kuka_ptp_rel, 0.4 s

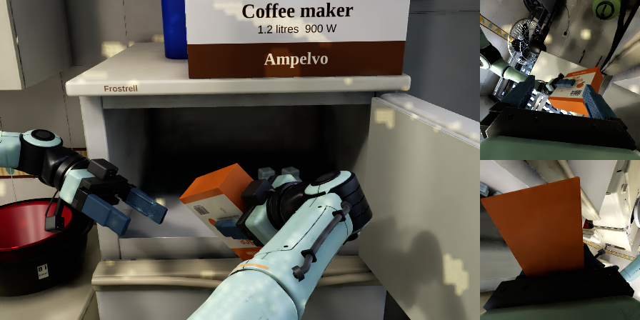R joints 37 25 57 73 21 70 -109, 455 -86 123, 15 90 -41, -88 -8 -48, 54. L joints -51 -7 -36 112 51 51 -76, 341 12 124, 25 -91 -33, 89 35 -30, 94. Torso joints 320. Camera -8 -549 455, 67 66 -35, 70 -72 -1

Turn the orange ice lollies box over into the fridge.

R: PTP_REL {A1 11.94, A2 -2.73, A3 4.83, A4 7.83, A5 13.73, A6 7.43, A7 0.90}
R: GRIP(52.0)
L: PTP_REL {A1 -1.16, A2 2.48, A3 -2.66, A4 3.96, A5 14.87, A6 4.25, A7 -20.62}
